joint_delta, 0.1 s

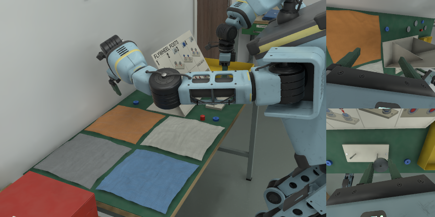R joints -18 136 31 127 103 -55 48, 405 -264 106, 0 -1 -100, 24 -97 1, 40. L joints 111 24 -68 57 -83 81 -164, 678 128 186, 11 -52 -85, -29 -83 47, 110. Torso joints 399. Base. Camera -61 1188 721, 43 -78 -46, -88 -46 -4

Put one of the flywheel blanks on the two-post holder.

R481504523491500494539494 L499500500500500499499500 B500500500
